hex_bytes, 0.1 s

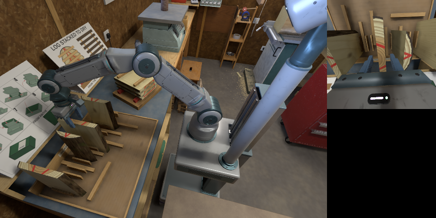R -396 584 462, 1 100 0, -23 0 -97, 50. Base. Camera 844, 1 73 68, 100 -2 0

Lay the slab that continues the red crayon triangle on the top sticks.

7FD8008418008008008B9800800800
